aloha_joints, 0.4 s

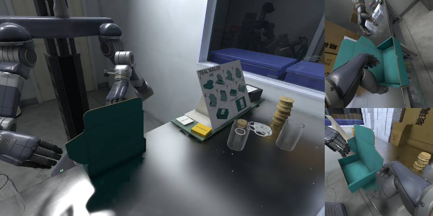R joints 44 45 -22 81 73 -103 -16, 499 -244 883, -22 53 -82, 85 51 10, 53, tips 15 13 124, 21 81 125, 4 81 125, -13 82 121, -26 80 111. L joints 20 44 -47 114 40 -96 -21, 452 32 888, 30 11 -95, -37 93 -1, 76, tips 15 -1 124, 21 -93 125, 4 -93 125, -12 -93 121, -27 -90 109. Torso joints 465. Base. Camera 1018 -271 1275, -63 60 -49, 67 74 5
[0.345, 0.771, -0.816, 1.994, 0.707, -1.675, -0.371, 0.79, 0.015, -0.001, 0.124, 0.021, -0.093, 0.125, 0.004, -0.093, 0.125, -0.012, -0.093, 0.121, -0.027, -0.090, 0.109, 0.766, 0.780, -0.389, 1.416, 1.278, -1.800, -0.271, 0.55, 0.015, 0.013, 0.124, 0.021, 0.081, 0.125, 0.004, 0.081, 0.125, -0.013, 0.082, 0.121, -0.026, 0.080, 0.111, 0.465, 0.000, 0.000, 0.000]

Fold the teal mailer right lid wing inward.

[0.304, 0.697, -0.857, 1.717, 0.738, -1.449, -0.591, 0.79, 0.015, -0.002, 0.124, 0.021, -0.092, 0.125, 0.004, -0.093, 0.125, -0.012, -0.092, 0.122, -0.028, -0.094, 0.107, 0.669, 0.905, -0.358, 1.155, 1.249, -1.701, -0.150, 0.55, 0.015, 0.013, 0.124, 0.021, 0.081, 0.125, 0.004, 0.081, 0.125, -0.013, 0.081, 0.121, -0.028, 0.084, 0.109, 0.465, 0.000, 0.000, 0.000]
